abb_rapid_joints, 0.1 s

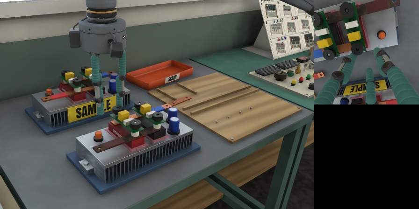R joints 42 11 57 59 -22 79 -15, 455 -486 125, -2 3 -100, 87 49 0, 44. Torso joints 803. Camera 829 139 494, -58 -68 -45, -78 63 6
MoveAbsJ [42.3,11.3,56.9,58.7,-22.5,79.1,-15.4], vmax, fine, tool0;
g_MoveTo 43.9;
Set_torso [803.4];

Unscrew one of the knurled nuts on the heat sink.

MoveAbsJ [42.1,12.3,56.3,60.2,-20.8,75.5,-15.4], vmax, fine, tool0;
g_MoveTo 40.7;
